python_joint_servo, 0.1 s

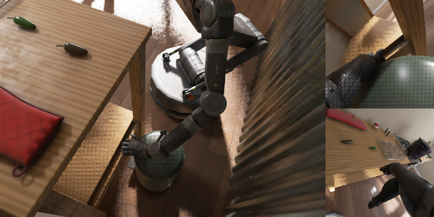R joints 157 7 -67 86 -85 114 -98, 435 41 1062, 0 0 -100, 100 0 0, 96, tips 15 -12 123, 21 106 124, 4 106 125, -13 107 122, -28 104 102. L joints 40 47 -33 52 114 -46 -93, 523 416 318, 7 -8 -99, -68 73 -11, 0, tips 64 -96 80, 23 -80 105, 5 -85 111, -13 -79 105, -32 -68 91. Torso joints 51. Camera 610 761 1367, -26 -43 -86, -92 39 8
right.servo_j([2.747, 0.123, -1.161, 1.508, -1.479, 1.998, -1.712])
right.gripper.move(0.096)
right.move_thumb(0.015, -0.012, 0.123)
right.move_index(0.021, 0.106, 0.124)
right.move_middle(0.004, 0.106, 0.125)
right.move_ring(-0.013, 0.107, 0.122)
right.move_little(-0.028, 0.104, 0.102)
left.servo_j([0.695, 0.816, -0.584, 0.904, 1.995, -0.796, -1.619])
left.gripper.move(0.000)
left.move_thumb(0.064, -0.096, 0.080)
left.move_index(0.023, -0.080, 0.105)
left.move_middle(0.005, -0.085, 0.111)
left.move_ring(-0.013, -0.079, 0.105)
left.move_little(-0.032, -0.068, 0.091)
torso.move(0.051)

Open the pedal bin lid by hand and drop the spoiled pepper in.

left.servo_j([0.661, 0.838, -0.563, 0.922, 2.011, -0.801, -1.634])
left.move_thumb(0.065, -0.096, 0.080)
left.move_middle(0.005, -0.084, 0.111)
left.move_little(-0.032, -0.069, 0.091)
